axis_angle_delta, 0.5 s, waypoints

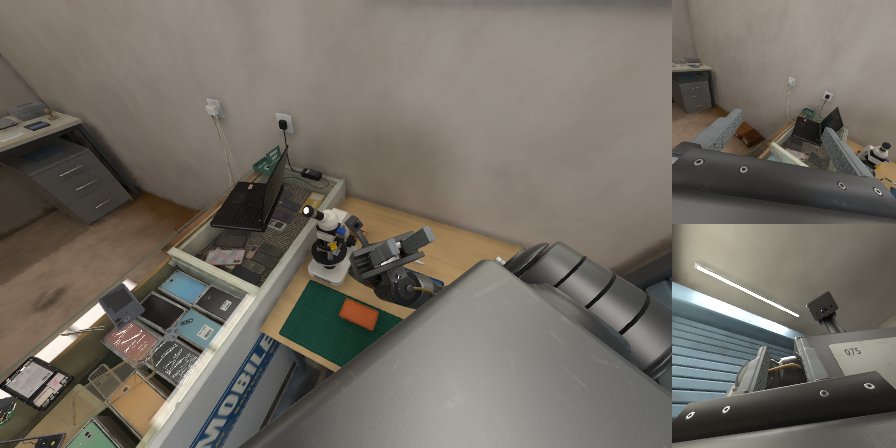R 213 -217 568, -38 13 92, 21 98 -5, 40. L 501 419 601, 89 -43 -16, -44 -90 -1, 110. Base. Head -33 48. Camera 116 -43 799, 56 -37 -74, -55 -84 0

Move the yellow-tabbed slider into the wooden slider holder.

right position: 1.2 -2.7 -1.4; rotation: 0.64 0.59 0.50 22.7; gripper: 3.0
left position: 0.0 0.0 0.0
